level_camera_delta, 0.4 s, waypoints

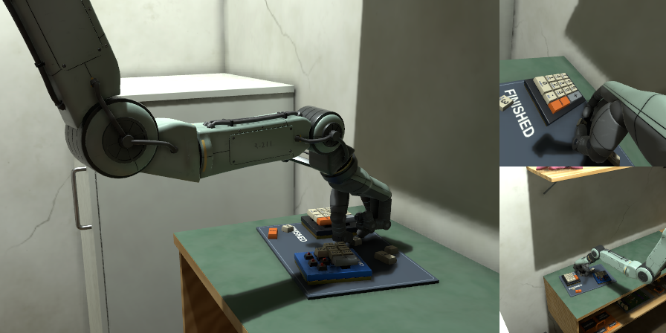R 191 384 997, 1 100 0, 78 -1 62, 8, tips 22 37 129, 24 76 131, 8 53 90, -13 48 80. Camera 394, 0 23 97, 100 2 0

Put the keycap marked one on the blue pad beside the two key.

R500500500500500500492t500505500i501491500m500500500r500500500
